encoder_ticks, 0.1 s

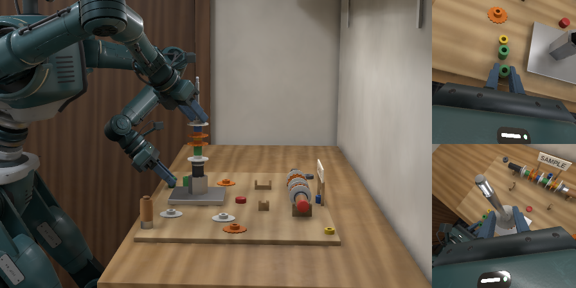R joints 113 31 -116 124 -126 40 69, 446 8 229, 50 50 -71, 71 -70 0, 37. L joints 85 23 -137 132 -165 90 136, 362 126 33, 70 5 -71, 7 -100 -1, 21. Torso joints 360. Base. Camera 608 -1625 453, -7 98 -18, 100 7 0
3339,2402,724,3459,616,2508,2835,37,3012,2305,491,3545,173,3075,3592,21,360,0,0,2048

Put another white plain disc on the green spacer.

3341,2411,723,3469,615,2510,2835,37,3018,2307,495,3552,179,3078,3589,0,360,0,0,2048
